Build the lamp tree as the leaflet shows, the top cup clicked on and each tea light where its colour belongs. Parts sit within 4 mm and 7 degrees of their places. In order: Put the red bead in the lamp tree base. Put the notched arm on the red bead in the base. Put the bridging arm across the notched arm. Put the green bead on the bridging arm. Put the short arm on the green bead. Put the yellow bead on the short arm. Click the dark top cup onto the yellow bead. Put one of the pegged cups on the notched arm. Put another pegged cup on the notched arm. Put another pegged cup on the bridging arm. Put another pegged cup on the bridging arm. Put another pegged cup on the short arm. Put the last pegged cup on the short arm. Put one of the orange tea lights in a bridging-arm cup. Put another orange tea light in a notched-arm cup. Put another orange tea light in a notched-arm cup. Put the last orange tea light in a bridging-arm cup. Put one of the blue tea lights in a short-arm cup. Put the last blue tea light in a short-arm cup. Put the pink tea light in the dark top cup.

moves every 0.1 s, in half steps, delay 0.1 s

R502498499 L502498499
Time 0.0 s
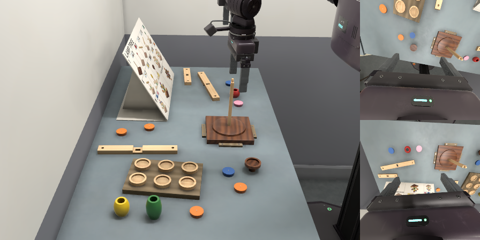C531 R545614600500600500510500401110e602527647 L541621506500600500490500599110e596536456

R503498501
R503498505
R501496511501500502500
R500494518499498503500
R501494527497498504500
R501494536498498505500e521500514 L504500500
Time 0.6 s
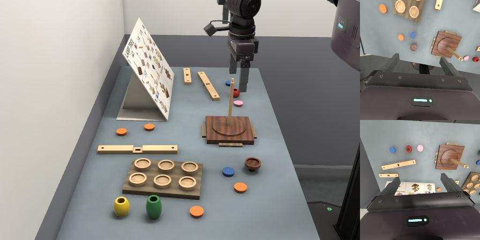C531 R544613603499600500511500401110e603527649 L541621505500600500490500599110e595536456

R502494542500496504500e525496514
R504494547498494505500e526502520
R504496550496494505500e529508525
R507498553496492505500e532512526
R511500555496490505500e535516529
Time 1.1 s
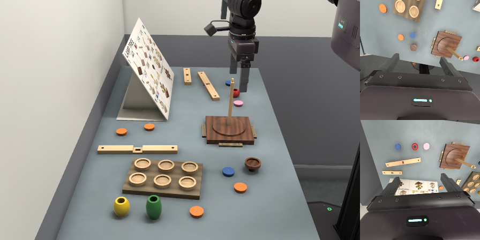C531 R544612615495600497515498401110e612529655 L541621506500600500490500599110e595536456

R514504553494490505500e539520531
R516510548492488506500e539526531
R520518542492484506500e537532532
R523524535490480507500e536538533
R522530525488478506500e533542532
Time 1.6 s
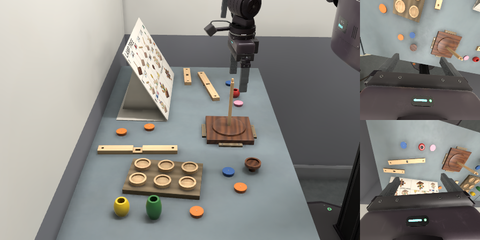C531 R548615629490599489527492404110e624536665 L541621506500600500490500599110e596537456

R523536513486476507500
R521540501486472507500
R519542490486472507500e515560524
R517546480484476508500e509566522
R511548474483480507500e501570520
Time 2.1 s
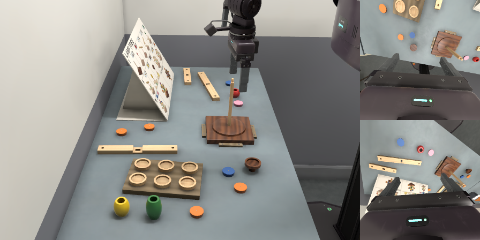C531 R553625632488595473550482415110e633551673 L541621506500600500490500599110e595537456

R506550468484484504500e490570515
R502550456486484503500e479574511
R501548445487480505500e471572506
R501546436488476504500e464566501
R500542430491474505500e455564496
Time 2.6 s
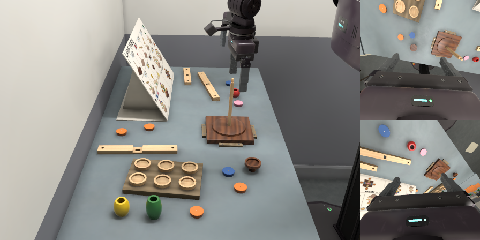C531 R553639621490590457565473429110e630569677 L541621506500600500490500599110e595536456

R501538425493472504500e448560491
R500532423495468507500e443542487
R501528425499466507500e438528481
R504526430504466507500e436520477
R505524436505464509500e437514474
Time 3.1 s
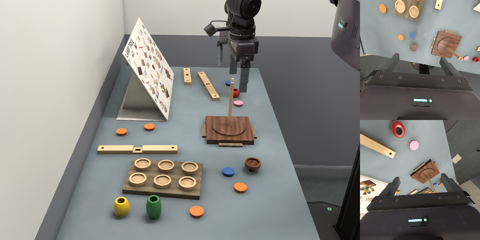C531 R552650601499587450584473453110e617581674 L541621506500600500490500599110e595536456

R505522445507464510500e438506472
R505520454512464510500e436496468
R504518464514466509500e440484468
R502516474515468510500e443474469
R499512485517468511500e447474467
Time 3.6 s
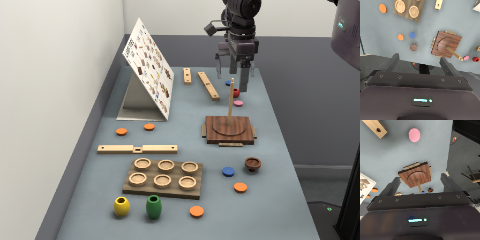C531 R553656588508591459597483482110e600581667 L541621506500600500490500599110e595536456

R497510495519470510500e451472467
R495510503519474510500e461470469
R491508509519476510500e465466473
R490504515519478510500e470462473
R489500517519480510500e474466473
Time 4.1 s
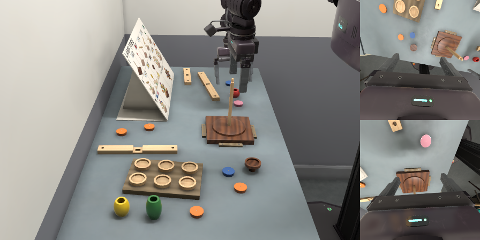C531 R551660587508597477600494507110e589573659 L541621506500600500490500599110e596536456

R488500520518482509500e477468474
R488498520515486508500e483468475
R488494520513488507500e486470478
R490496519512490505500e488478481
R492496515511492503500e487486484
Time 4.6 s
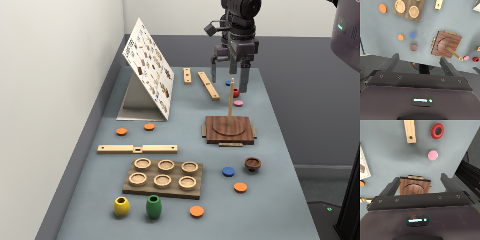C531 R547660592503600493597499523110e585564654 L541621506500600500490500599110e596537456

R495496512509494504500e491488487
R497496506
hold
hold
R503498501
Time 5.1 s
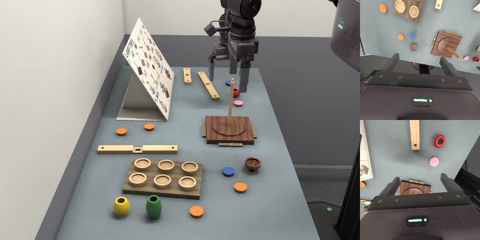C531 R545659595500600500596500527110e584561652 L541621506500600500490500599110e596536456

hold
hold
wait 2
R505498497
hold
hold
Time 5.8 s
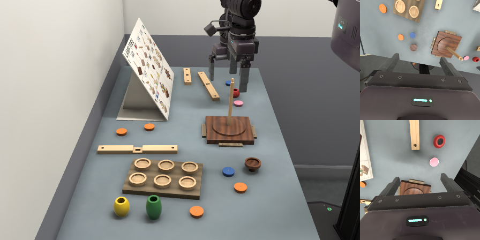C531 R545659595500600500596500527110e584561652 L541621506500600500490500599110e596536456

hold
R508510511489500497460 L514510488500510500500
R518524526477500494460 L528526476500520500500
R529540546460500489460 L545544465500532500500
R538550559447500485500 L559558453500544500500
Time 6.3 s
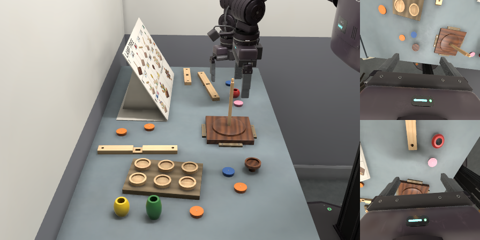C531 R548663599504599487596500527110e589564657 L545625502500600500501500600110e597537453

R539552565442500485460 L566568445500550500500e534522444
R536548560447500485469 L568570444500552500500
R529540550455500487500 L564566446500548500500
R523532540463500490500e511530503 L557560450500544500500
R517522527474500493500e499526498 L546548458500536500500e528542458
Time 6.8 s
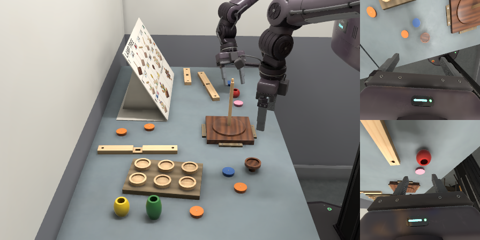C531 R557676615516581443596500527062e607575671 L562643488500600500545500589110e606544438

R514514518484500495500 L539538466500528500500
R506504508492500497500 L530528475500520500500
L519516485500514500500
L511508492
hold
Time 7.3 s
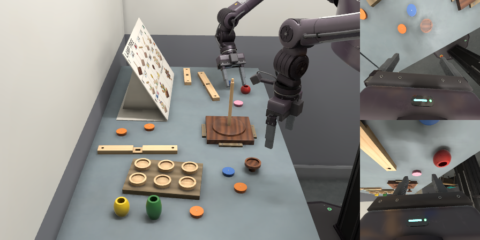C531 R559679619518573434596500527062e608579671 L569651481500600500563500577110e613552429

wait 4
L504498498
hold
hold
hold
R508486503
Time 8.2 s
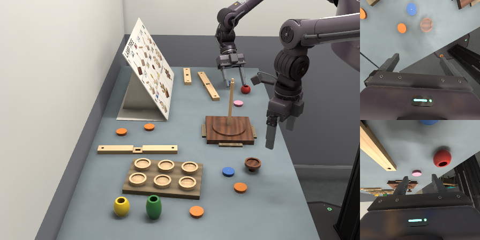C531 R559679619518573435596500527062e608579671 L570651481500600500563500578110e613552429

R516474510
R533480521 L504498498
R550494530500498500500
R551504532
R542508528
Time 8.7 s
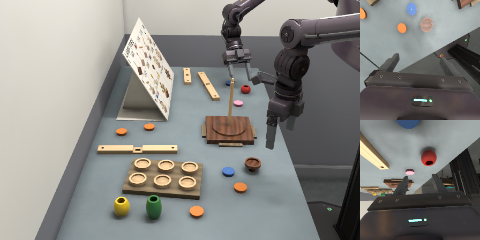C531 R566676624518573435596500527062e615578674 L570651481500600500563500578110e613552429

R527514517
R513516507
R504510500
hold
hold
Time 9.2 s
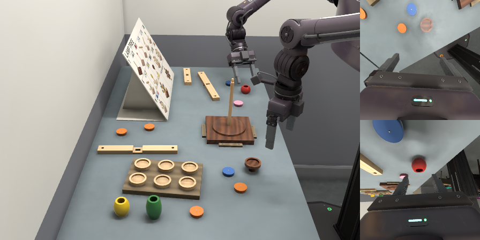C531 R571679627519573435596500528062e618578675 L569651481500600500563500578110e613552429

hold
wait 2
R502522499
R502542499499502498500
R504544498
R502534499500500500468
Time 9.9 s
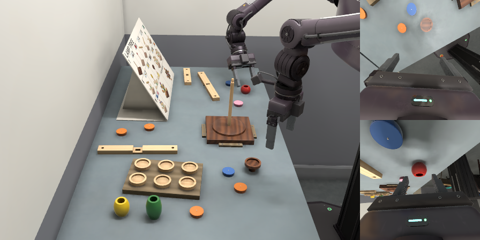C531 R571684627519573434596500527062e616579674 L570651481500600500563500578110e613552429

R502518499
hold
hold
hold
hold
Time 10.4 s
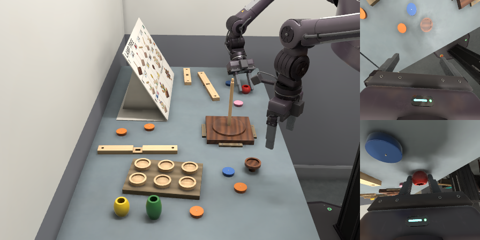C531 R571689627519573434596499527041e613581673 L570651481500600500563500578110e613552429

R502496499
R502478495
R499458485500502500500
R489440458500504500500
R480430431500506500500
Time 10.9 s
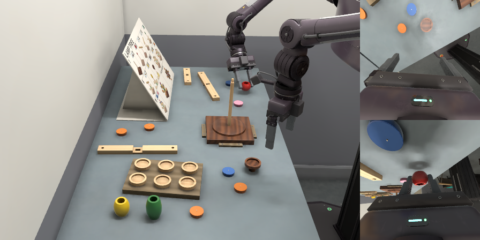C531 R570683625518573434597499526041e615580674 L569651481500600500563500578110e613552429

R473426415500508500500
R472426408500508500500
R471428407500508500500
R471430407500508500500
R473430406498510501500
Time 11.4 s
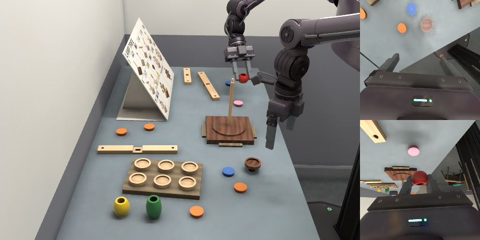C531 R562663602513573433598499519041e617577674 L570651481500600500563500578110e613552429

R470430405498510501500
R470432405500510500500
R470434405500510500500
R470434405498508501500
R470436405498508501500e438480467
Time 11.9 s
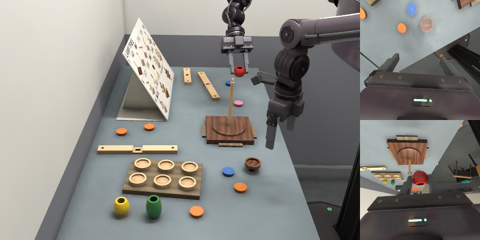C531 R553645576507573432600499510041e607575671 L570651481500600500563500578110e613552429

R473442410500510500500
R475450418500510500500
R479460430
R485474445498504501500
R490492464498504501500
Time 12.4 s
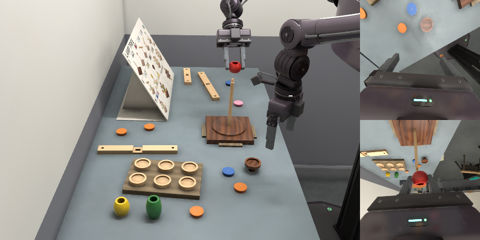C531 R546631553503573432600499503041e592571661 L570651481500600500563500578110e613552429

R497506481500504500500
R499506494
hold
R503500501
hold
hold
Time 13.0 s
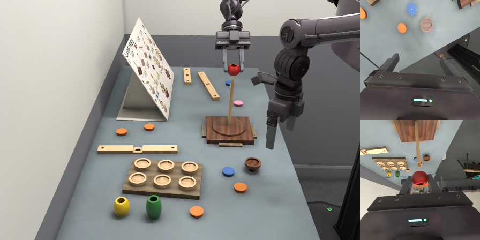C531 R544632549501573432600499501041e588571658 L570651481500600500563500578110e613552429

hold
hold
R502498504
hold
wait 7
R504510498
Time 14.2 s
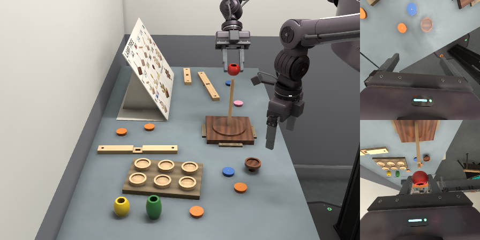C531 R544632550501573432600499501041e589571658 L570651481500600500563500578110e613552429

R504520498
R502518499
R502512499
R503516501
R503524501
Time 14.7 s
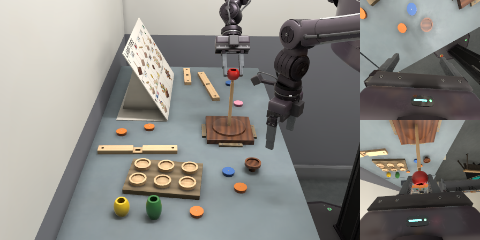C531 R544636549501573432600499501041e588573658 L570651481500600500563500578110e613552429

R503522501
R503512501
R503506501
hold
hold
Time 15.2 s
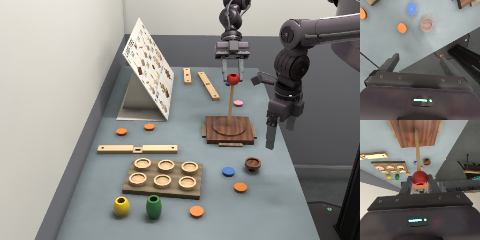C531 R545641549501573432600499501041e588575658 L570651481500600500563500578110e613552429

hold
R501522502e493500495
R501548502
R502570499
R503584501
R503590501498500501500
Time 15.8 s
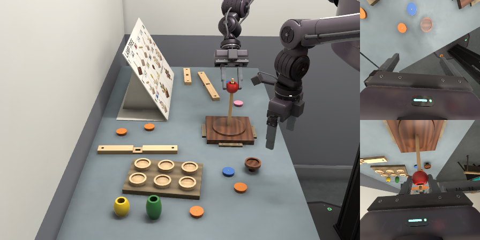C531 R544650549501573432600499501041e586577656 L570651481500600500563500578110e613552429

R503592501
R503590501500500500500e483534475
R503584501
R503564501
R503542501500500500514
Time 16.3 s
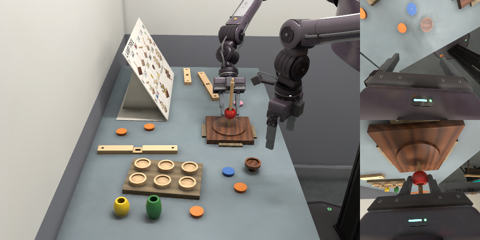C531 R544675549502573431600499502041e583587651 L570651481500600500563500578110e613552429

R501520502
hold
R503500501
hold
hold
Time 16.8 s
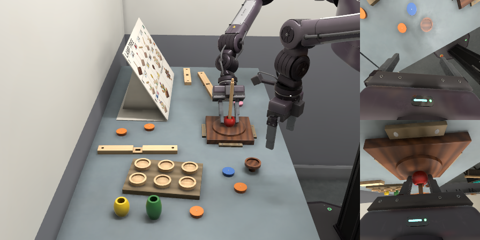C531 R545681549502573431600499502048e582590650 L570651481500600500563500578110e613552429

hold
hold
R500484518
R499468541503500501500
R491452568512500501500
R482442591523500501500
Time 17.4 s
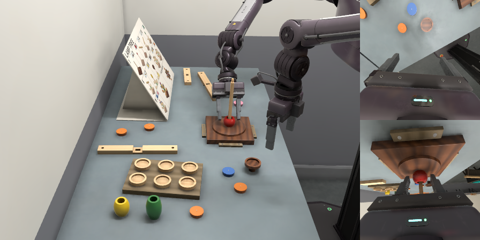C531 R544678554502573432600499501055e584588653 L569651481500600500563500578110e613552429

R465442602539500502500e503432510
R453448604555500501500
R447456593562500502500
R448464581560500502500
R457468568553500502500
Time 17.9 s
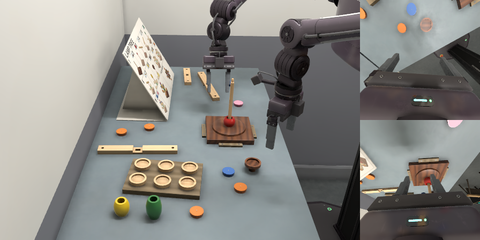C531 R535664580501594465600500501055e584572654 L570651481500600500563500578110e613552429

R465474554543500500500
R476484540530500502500
R486494525519500501500
R496498513512500501500
hold
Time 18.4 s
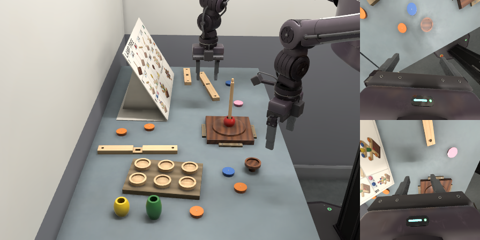C531 R526659593500600498600500501055e576565643 L570651481500600500563500578110e613552429

hold
hold
R503494501e496492493 L503494501
R503482501e496478493 L503482501e495482503
R502464499e497466495 L502464499e495466503
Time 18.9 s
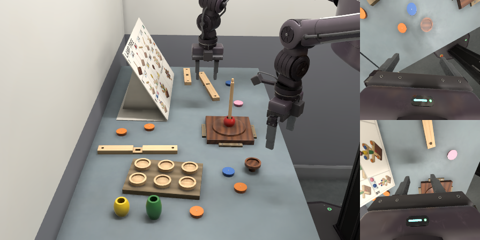C531 R526659593500600500600500501055e576563642 L570651481500600500563500578110e613551429

R503454501e497456495 L502454499e496456502
R503450501e497454495 L503450501e497454504
R503452501e498460496 L503452501e497458504
R501460502e497466495 L503462501e495464503
R501478502e495474494 L501478502e490472503
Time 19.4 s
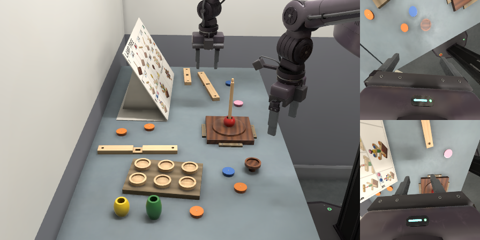C531 R526647593500600500600500501055e576552642 L570639481500600500563500578110e614540429

hold
hold
hold
hold
L504496500
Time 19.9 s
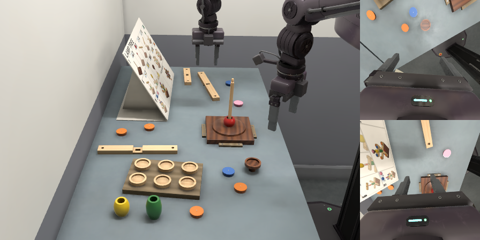C531 R525645593500600500600500501055e575549642 L569637481500600500563500578110e613537429

B502502496
B509506486
B519513472
B529519458
B537523447
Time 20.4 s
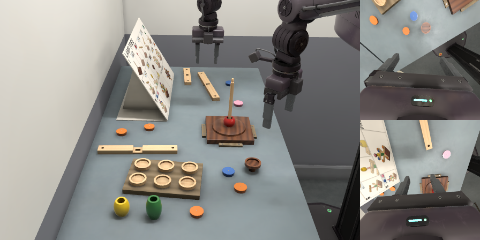C531 R525644597500600500600500497055e576549642 L564636482500600500566500575110e605537428

B542526440
B544527437
B542526438
B538524443
R508496503 B532520451
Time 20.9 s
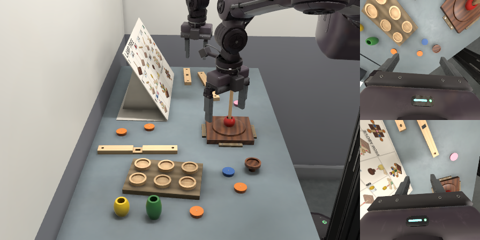C531 R516645610500600501597500475055e577549644 L528637490500600500581500558110e558537429

B525516463
B516510477
hold
hold
hold
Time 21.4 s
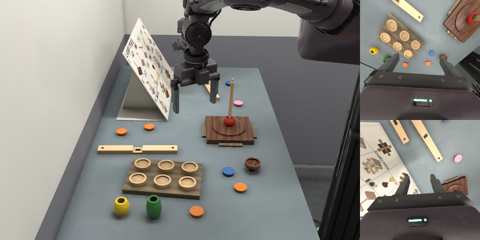C531 R513645619500600500593500463055e579548645 L511637498500600500588500548110e533537434

hold
hold
hold
hold
hold
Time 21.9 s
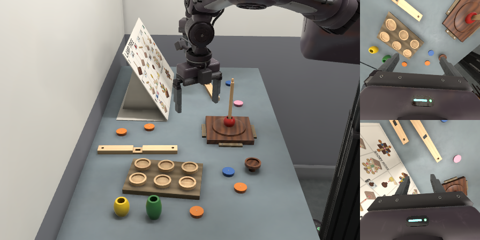C531 R514644619500600500593500463055e578549645 L512637498500600500588500548110e534537434

hold
hold
L490514507504490503460e489518506
L475534517506478503460e481536508
L458556529508464507460
